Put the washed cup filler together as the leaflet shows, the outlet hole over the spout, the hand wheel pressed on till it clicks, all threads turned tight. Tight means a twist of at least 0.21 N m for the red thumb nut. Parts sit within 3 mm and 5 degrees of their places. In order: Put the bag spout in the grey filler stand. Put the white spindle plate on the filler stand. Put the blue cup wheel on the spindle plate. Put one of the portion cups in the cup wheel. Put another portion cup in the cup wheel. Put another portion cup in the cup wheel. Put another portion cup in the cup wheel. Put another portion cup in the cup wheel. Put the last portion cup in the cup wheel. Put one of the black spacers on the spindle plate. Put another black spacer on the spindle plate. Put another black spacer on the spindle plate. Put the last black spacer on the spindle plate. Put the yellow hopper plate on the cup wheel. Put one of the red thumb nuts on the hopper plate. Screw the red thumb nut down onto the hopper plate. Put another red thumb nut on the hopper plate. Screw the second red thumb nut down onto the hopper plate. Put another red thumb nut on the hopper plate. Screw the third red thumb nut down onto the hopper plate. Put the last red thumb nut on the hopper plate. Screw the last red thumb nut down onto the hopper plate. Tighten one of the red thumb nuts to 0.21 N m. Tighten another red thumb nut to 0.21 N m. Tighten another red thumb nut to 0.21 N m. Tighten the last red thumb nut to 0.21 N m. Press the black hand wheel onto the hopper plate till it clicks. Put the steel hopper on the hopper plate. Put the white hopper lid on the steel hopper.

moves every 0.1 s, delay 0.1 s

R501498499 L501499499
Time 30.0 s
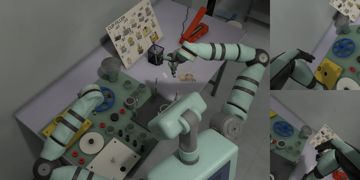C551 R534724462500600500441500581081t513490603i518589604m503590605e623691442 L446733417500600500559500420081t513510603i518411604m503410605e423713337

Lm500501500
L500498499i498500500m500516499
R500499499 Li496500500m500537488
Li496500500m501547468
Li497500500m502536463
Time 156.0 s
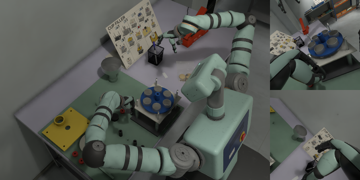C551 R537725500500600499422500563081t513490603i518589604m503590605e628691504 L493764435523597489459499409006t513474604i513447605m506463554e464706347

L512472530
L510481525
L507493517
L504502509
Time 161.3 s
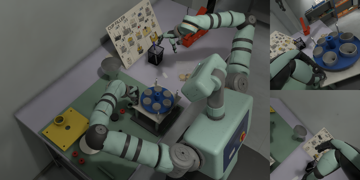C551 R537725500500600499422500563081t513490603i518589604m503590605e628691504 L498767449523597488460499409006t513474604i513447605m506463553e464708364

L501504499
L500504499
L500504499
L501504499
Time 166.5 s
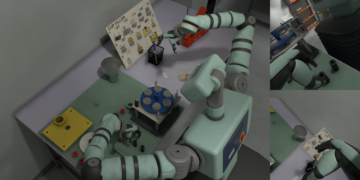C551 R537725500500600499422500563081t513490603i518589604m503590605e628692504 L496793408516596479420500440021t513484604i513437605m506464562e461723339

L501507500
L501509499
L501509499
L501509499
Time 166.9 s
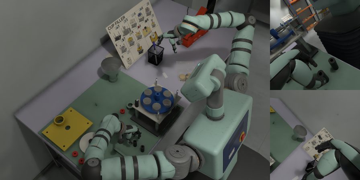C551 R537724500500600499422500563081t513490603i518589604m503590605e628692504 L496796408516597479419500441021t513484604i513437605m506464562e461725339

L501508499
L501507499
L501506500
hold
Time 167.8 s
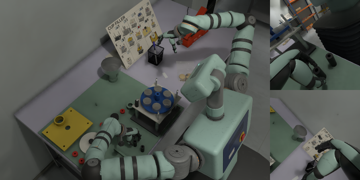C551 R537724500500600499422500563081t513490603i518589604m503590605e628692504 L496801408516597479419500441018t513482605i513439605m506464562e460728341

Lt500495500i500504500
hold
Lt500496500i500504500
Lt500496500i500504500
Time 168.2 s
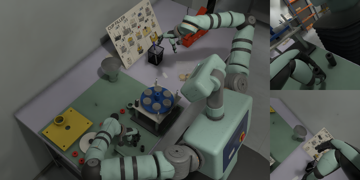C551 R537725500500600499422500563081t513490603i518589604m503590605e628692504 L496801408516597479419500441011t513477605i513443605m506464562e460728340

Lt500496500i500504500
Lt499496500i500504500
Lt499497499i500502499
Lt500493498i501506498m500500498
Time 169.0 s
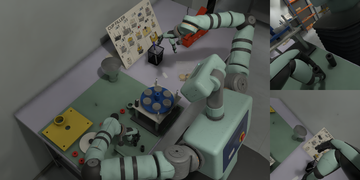C551 R537725500500600499422500563081t513490603i518589604m503590605e628692504 L496800408516597479419500441006t513473604i513447605m506464559e460728340

L501473500
L505466503m500500497
L512463507e502481504
L518460512e502479511
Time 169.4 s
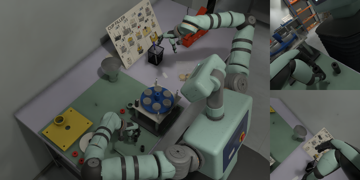C551 R537724500500600499422500563081t513490603i518589604m503590605e628692504 L497788409515597479419500441006t513473604i513447605m506464556e461723339

L523458516m500500498e502479517
L527458518
L528459520
L529461521m500499499
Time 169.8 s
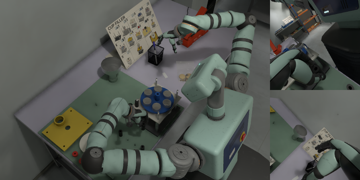C551 R537725500500600499422500563081t513490603i518589604m503590605e628691504 L507770417515597479419500441006t513473604i513447605m506463554e462713344

L531463521
L529469519
L526477517e503494524
L520487513e502500521
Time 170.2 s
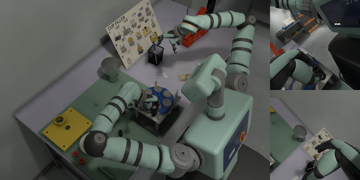C551 R538724500500600499422500563081t513490603i518589604m503590605e628691504 L520756426515597479419500441006t513473604i513447605m506463553e464705356

L512498507
L506503503
hold
hold
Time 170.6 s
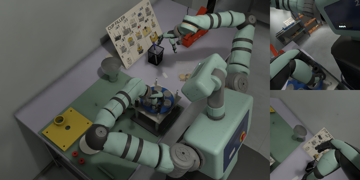C551 R537725500500600499422500563081t513490603i518589604m503590605e628691504 L525755429515597479419500441006t513473604i513447605m506463553e465705362

hold
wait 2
L501500499499500502500
L500501499498500503500
L500502499498500502500
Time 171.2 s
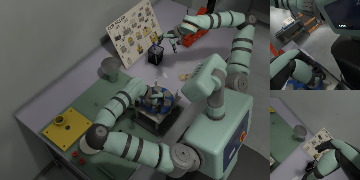C551 R537725500500600499422500563081t513490603i518589604m503590605e628691504 L525755429514597478419498441006t513473604i513447605m506463553e465705363

L501503499
L501504498
L500504498
L500504499
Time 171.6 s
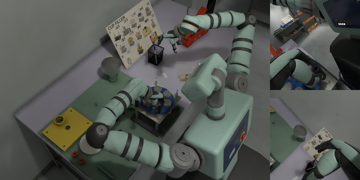C551 R537725500500600499422500563081t513490603i518589604m503590605e628691504 L525757429513596477419496441006t513473604i513447605m506463553e465705364

L501503499
L501503499
L500504499
L500505499
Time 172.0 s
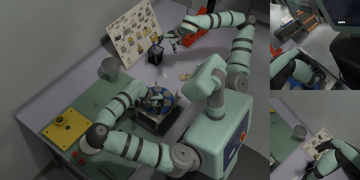C551 R537725500500600499422500563081t513490603i518589604m503590605e628691504 L525759429513596477419497441006t513473604i513447605m506463553e465706364

L501504499
L501504498
L501504498
L501504499
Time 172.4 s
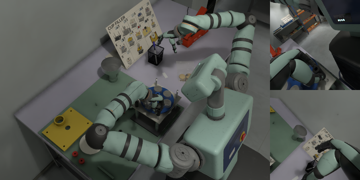C551 R537725500500600499422500563081t513490603i518589604m503590605e628691504 L525762429513596477419497441006t513473604i513447605m506463553e465707364

L501504499
L501504499
L501505499
L501505499
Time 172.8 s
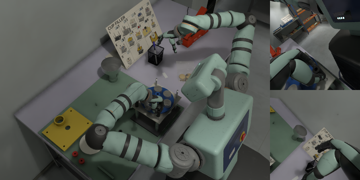C551 R537725500500600499422500563081t513490603i518589604m503590605e628691504 L525764429513596477419497441006t513474604i513447605m506463553e464708365

L501504499
L501504499
L501504499
L501504500
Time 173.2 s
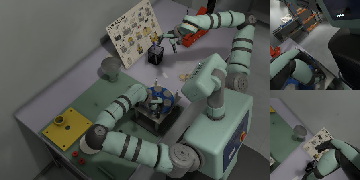C551 R537725500500600499422500563081t513490603i518589604m503590605e628691503 L525767429513596477419497441007t513474604i513448605m506463553e464710365

L501504500
L501504499
L501504499
L501504499
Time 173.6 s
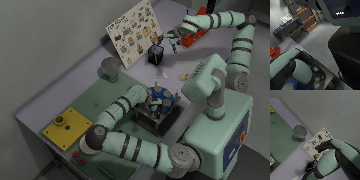C551 R537724500500600499422500563081t513490603i518589604m503590605e628691503 L525769429513596477419497441007t513474604i513448605m506463553e464711365

L501504499
L501504499
L501504499
hold
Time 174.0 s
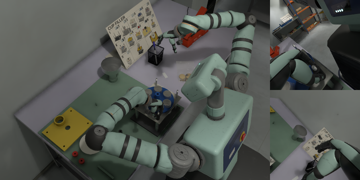C551 R537725500500600499422500563081t513490603i518589604m503590605e628691504 L525771429513596477419497441007t513474604i513448605m506463553e463713366

hold
hold
Lt501495499i501504499
Lt500499500i500501500
Lt500501500i500499500
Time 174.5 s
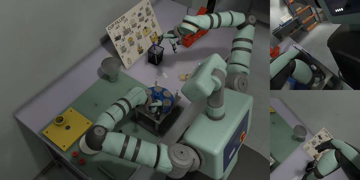C551 R537725500500600499422500563081t513490603i518589604m503590605e628691504 L525772429513596477419497441007t513475604i513448605m506463553e463713366

Lt500501500i500498500
Lt500502500i500497500
Lt500502500i500497500
Lt500507500i500493500m500501503
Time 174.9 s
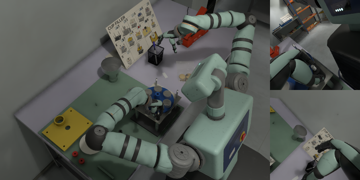C551 R538725500500600499422500563081t513490603i518589604m503590605e628691504 L525772429513596477419497441011t513477605i513445605m506463553e463713366

Li500493500m500501506
Lm499501507
hold
Lm500500504
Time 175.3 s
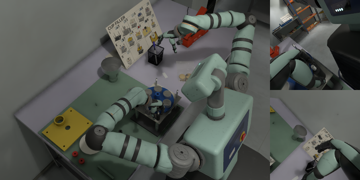C551 R537725500500600499422500563081t513490603i518589604m503590605e628691503 L525772429513596477419496441020t512483605i513438605m505464559e463713366

hold
hold
L500498499
L500494499
L500486499e502492499
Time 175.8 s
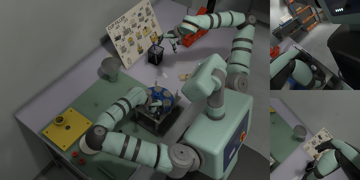C551 R537725500500600499422500563081t513490603i518589604m503590605e628691504 L525771429513596477419496441020t512484605i513438605m506464562e463713366

L497477499e502488495
L491471498500499500500e502487490
L484474496500496500500
L475481495500493500500
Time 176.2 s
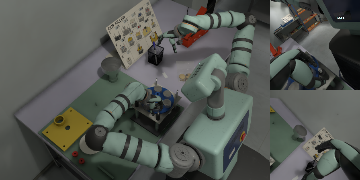C551 R538724500500600499422500563081t513490603i518589604m503590605e628691504 L522761429513596477420497440020t512484605i513438605m506464562e464708363

L467492494501491500500
L459503493501489499500
L456513493500487499500
L457520493500487500500
